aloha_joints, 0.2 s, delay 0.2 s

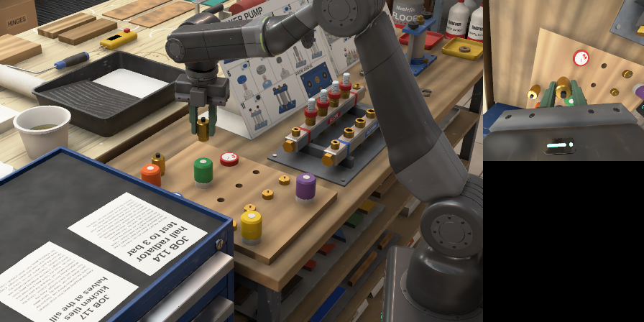R joints 15 41 64 0 75 -107, 603 -216 120, 0 0 -100, -100 -2 0, 29. Torso joints 408. Base. Camera 230 1045 846, 19 -83 -53, -97 -22 0
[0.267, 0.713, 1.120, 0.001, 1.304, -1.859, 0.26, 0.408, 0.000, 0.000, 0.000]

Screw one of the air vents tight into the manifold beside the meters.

[0.440, 0.662, 1.160, -0.003, 1.319, -1.957, 0.17, 0.408, 0.000, 0.000, 0.000]
